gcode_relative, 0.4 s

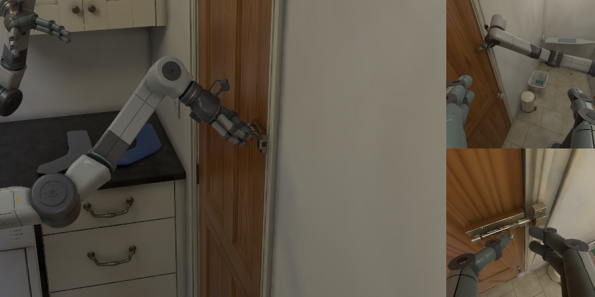R 812 -234 1455, 74 -28 -62, -35 -94 0, 25, tips 0 -24 146, 12 19 147, -12 19 147. L 374 186 1581, 38 -86 -34, -92 -36 -13, 126, tips 0 75 145, 12 -74 147, -12 -74 147. Camera 316 -1763 2224, 25 86 -45, 96 -27 1

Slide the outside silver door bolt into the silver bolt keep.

T1 G91 G1 X-9.6 Y15.7 Z-0.4 A0.0 B0.0 C0.0 S46.7
T1 M100 (thumb) 0.0 -19.7 2.0
T1 M100 (index) 0.0 11.1 0.0
T1 M100 (middle) 0.0 11.9 0.0
T2 G91 G1 X0.9 Y-2.9 Z0.1
